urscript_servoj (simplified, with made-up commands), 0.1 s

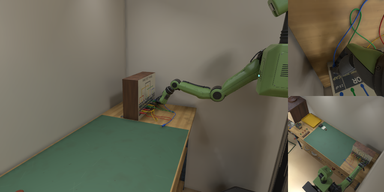R joints 41 2 63 -63 -135, 747 -232 52, 83 -45 -31, -3 54 -84, 0, tips 14 37 124, 16 57 126, 7 45 63, -11 43 56. Torso joints 666. Base. Camera 312 1026 478, 39 -88 -28, -91 -40 1
servoj([0.7114, 0.0388, 1.0915, -1.0942, -2.3635])
rq_move(255)
set_thumb([0.014, 0.037, 0.124])
set_index([0.016, 0.057, 0.126])
set_middle([0.007, 0.045, 0.063])
set_ring([-0.011, 0.043, 0.056])
set_torso([0.666])
set_base([0.000, 0.000, 0.0000])

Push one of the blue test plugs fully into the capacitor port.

servoj([0.7256, 0.0381, 1.0679, -1.0781, -2.3581])
set_thumb([0.018, 0.062, 0.115])
set_index([0.021, 0.032, 0.115])
set_middle([0.007, 0.044, 0.063])
set_base([0.000, 0.000, 0.0003])
